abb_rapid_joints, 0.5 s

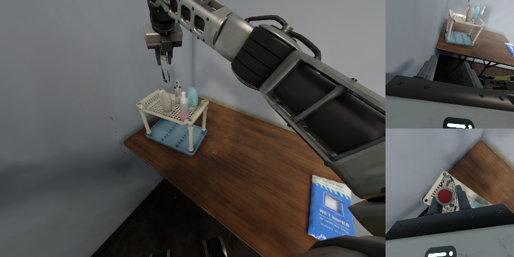R joints 99 -4 -65 35 -118 84 26, 666 -10 356, 49 9 -87, 18 -98 -1, 30. L joints 45 120 -76 103 6 59 68, 324 447 261, 62 -69 -38, -74 -67 0, 60. Torso joints 378. Base. Head -11 43. Camera 121 -16 506, 71 -14 -69, -19 -98 0
T_ROB_R: MoveAbsJ [99.3,-4.1,-65.5,35.1,-118.0,84.3,26.4], vmax, fine, tool0;
T_ROB_R: g_MoveTo 29.6;
T_ROB_L: MoveAbsJ [45.4,119.8,-76.2,102.8,6.3,59.4,68.5], vmax, fine, tool0;
T_ROB_L: g_MoveTo 59.8;
Set_torso [378.2];
Set_base [0.0,0.0,0.0];
Set_head [-10.9,43.5];

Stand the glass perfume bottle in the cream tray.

T_ROB_R: MoveAbsJ [93.1,-6.4,-68.0,33.0,-119.3,77.0,25.4], vmax, fine, tool0;
T_ROB_R: g_MoveTo 26.2;
T_ROB_L: MoveAbsJ [45.4,119.8,-76.2,102.9,6.3,59.4,68.4], vmax, fine, tool0;
Set_head [-10.8,43.5];
